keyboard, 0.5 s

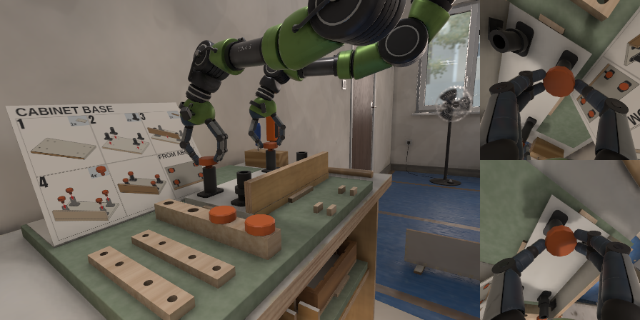R 93 113 898, 15 99 -1, 99 -15 -4, 41, tips 0 -29 145, 12 29 146, -12 30 146. L -91 114 674, 14 99 -5, -95 15 28, 42, tips 0 29 145, 12 -29 146, -12 -30 146. Base. Camera 1077, -1 18 98, 100 6 0

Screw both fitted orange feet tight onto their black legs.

R> w1 e10 x15 L> w1 e10 x15
